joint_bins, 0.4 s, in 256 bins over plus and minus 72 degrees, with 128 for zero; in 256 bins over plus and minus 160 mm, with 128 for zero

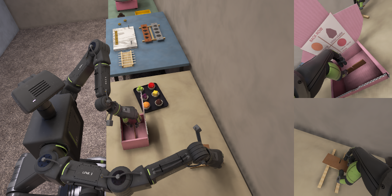R joints 95 27 -87 40 94 -63 26, 708 -232 52, -8 35 -93, 99 -11 -13, 21, tips 17 21 107, 17 71 108, 6 44 67, -10 41 59, -21 40 54. L joints 134 14 -112 126 80 -74 111, 388 15 70, 7 6 -100, -100 0 -7, 15, tips 15 -32 124, 24 -62 126, 7 -61 125, -10 -40 66, -21 -39 60. Torso joints 222. Base. Camera 435 -677 923, 4 72 -69, 99 -14 -8

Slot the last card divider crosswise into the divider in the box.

131 145 125 150 138 113 153 45 128 128 128 128 128 128 128 128 128 128 128 128 128 128 128 135 117 135 124 123 129 123 39 128 128 128 128 128 128 128 128 128 128 128 128 128 128 128 128 128 128 128
